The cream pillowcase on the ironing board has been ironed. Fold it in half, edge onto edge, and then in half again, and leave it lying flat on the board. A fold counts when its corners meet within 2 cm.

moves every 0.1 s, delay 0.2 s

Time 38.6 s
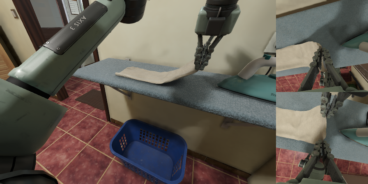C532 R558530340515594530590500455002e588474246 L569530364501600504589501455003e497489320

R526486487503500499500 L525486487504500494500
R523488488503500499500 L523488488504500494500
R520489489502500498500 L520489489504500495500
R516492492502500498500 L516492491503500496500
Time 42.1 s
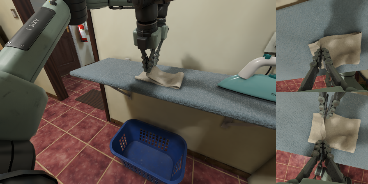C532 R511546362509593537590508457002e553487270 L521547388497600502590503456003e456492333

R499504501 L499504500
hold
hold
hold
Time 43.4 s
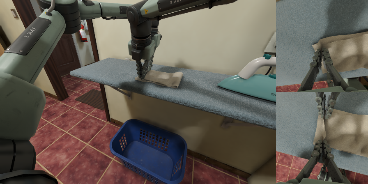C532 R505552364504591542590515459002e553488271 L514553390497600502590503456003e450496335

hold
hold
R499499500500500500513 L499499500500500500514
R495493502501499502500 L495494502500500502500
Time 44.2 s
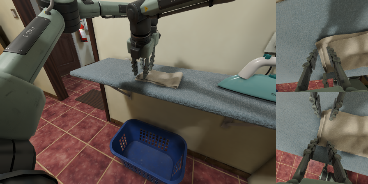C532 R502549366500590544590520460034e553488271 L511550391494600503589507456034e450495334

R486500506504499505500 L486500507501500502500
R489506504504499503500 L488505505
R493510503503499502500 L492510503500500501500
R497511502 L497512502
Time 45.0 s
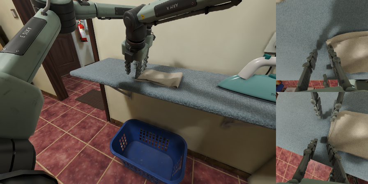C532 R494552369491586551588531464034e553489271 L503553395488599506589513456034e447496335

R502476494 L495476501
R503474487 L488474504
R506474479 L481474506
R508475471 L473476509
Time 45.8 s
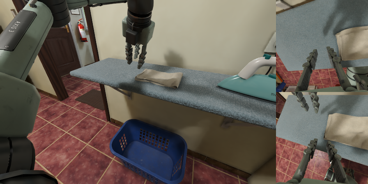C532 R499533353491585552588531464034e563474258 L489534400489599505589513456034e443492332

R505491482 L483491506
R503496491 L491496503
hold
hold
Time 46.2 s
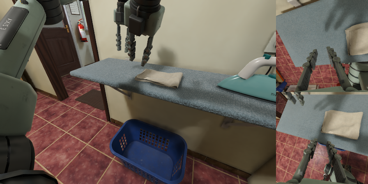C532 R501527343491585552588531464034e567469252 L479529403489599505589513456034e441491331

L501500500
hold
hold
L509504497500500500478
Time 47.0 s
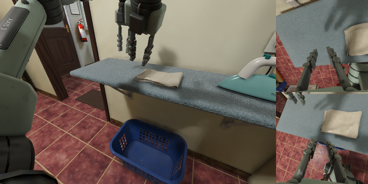C532 R501527343491586551588531464034e567470252 L485531401489599506589512456027e443491331

L544519485499500499500
L543518486500500498500e519500502
L540517487500500498500
L532516489
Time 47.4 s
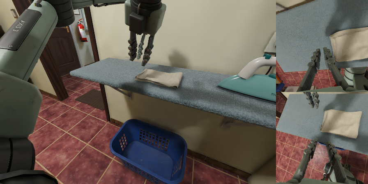C532 R501527343491586551588531464034e567470252 L504539394490599505589511456012e452492333

L524517492499500499500
L513516496
L505515499
L501515500
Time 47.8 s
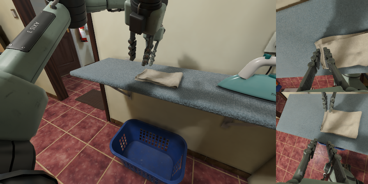C532 R501527343491586551588531464034e567469252 L517547390491600504589510456012e457494334

L500514500
L500511500
L499508500
L499504502
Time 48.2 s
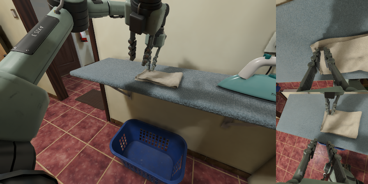C532 R501527343491585551588531464034e567469252 L518553390491600504589509456012e456496335

L500501503500500499506
L501501504
L500501505500500500512
L499501504
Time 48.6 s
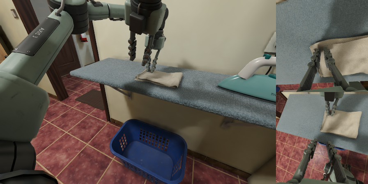C532 R501527343491585551588531464034e567470252 L518554391492600504589509456012e456497335

L498501502500500500508
L497501502
L497501502500500499507
L497501502
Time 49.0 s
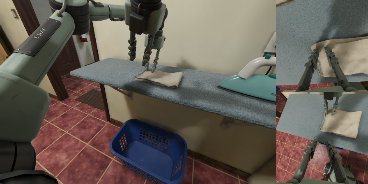C532 R501527343491585551588531464034e567470252 L518554392492600504589509456029e457497336

L497501502499500499500
L497501502499500499500
L497501502499500499500
L498501502499500497500
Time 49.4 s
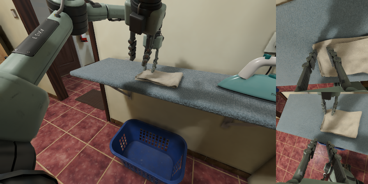C532 R501527343491585551588531464034e567470252 L516554393494600503589507456037e455497336

L498502502498500496500
L499502501499500497500
L500500500
L500495500500500500500
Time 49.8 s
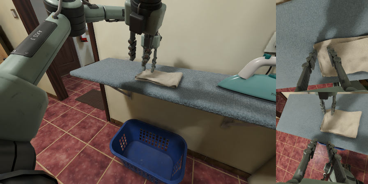C532 R501527343491585551588531464034e567470252 L515554393499600501590501455037e453498336

L500489500
L499480500
L495474501
L485474505
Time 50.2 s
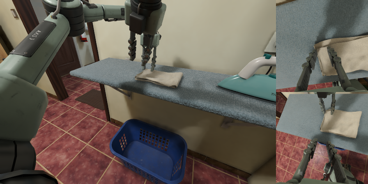C532 R501527343491586551588531464034e567470252 L515551393499600500590501455037e453497335

L473478508
L461480511e482493495
L454481513
L452482514
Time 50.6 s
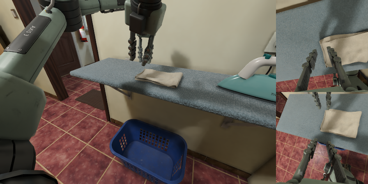C532 R501527343491586551588531464034e567469252 L506540396499600501589501455037e449494334

L455485514
L464487511
L474491507
L487495503
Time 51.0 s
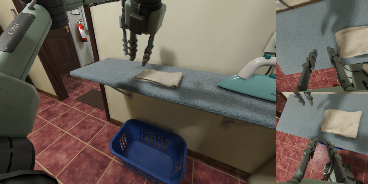C532 R501527343491585551588531464034e567470252 L486533402500600500590500456037e441494332

L496499501
hold
hold
hold
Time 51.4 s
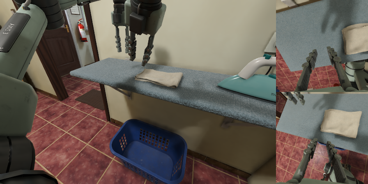C532 R501527343491586551588531464034e567470252 L481531403499600501590501455037e440494332

hold
L501500500
hold
L501500500
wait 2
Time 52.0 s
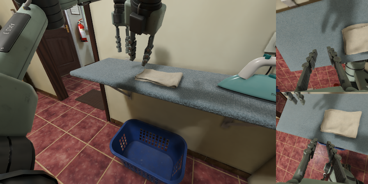C532 R501527343491585551588531464034e567470252 L481531403499600501590501455037e441494332

hold
hold
hold
hold
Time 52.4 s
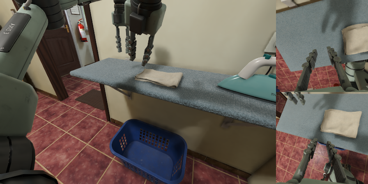C532 R501527343491585551588531464034e567470252 L481531403499600501590501455037e441494332

hold
hold
hold
hold
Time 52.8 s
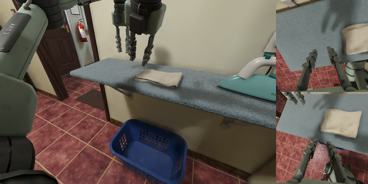C532 R501527343491585551588531464034e567470252 L481531403499600501590501455037e441494332

done
